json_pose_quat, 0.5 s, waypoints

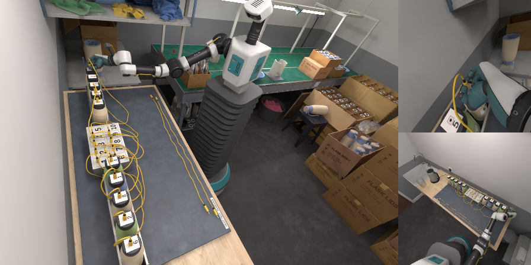R 691 -565 208, 81 -14 -57, -14 -99 4, 0, tips 19 37 104, 19 56 107, 7 45 63, -10 43 56, -22 41 51. Base. Camera 1122 546 870, -62 -39 -68, -68 71 21
{"arm": {"position": [0.691, -0.565, 0.208], "rotation": [0.053, 0.885, -0.054, 0.459], "gripper": 0.000, "thumb": [0.019, 0.037, 0.104], "index": [0.019, 0.056, 0.107], "middle": [0.007, 0.045, 0.063], "ring": [-0.010, 0.043, 0.056], "little": [-0.022, 0.041, 0.051]}, "base": [0.000, 0.000, 0.000]}

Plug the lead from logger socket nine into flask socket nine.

{"arm": {"position": [0.687, -0.565, 0.214], "rotation": [0.052, 0.887, -0.059, 0.455], "gripper": 0.006, "thumb": [0.019, 0.031, 0.105], "index": [0.019, 0.060, 0.107], "middle": [0.007, 0.044, 0.063], "little": [-0.021, 0.041, 0.051]}}
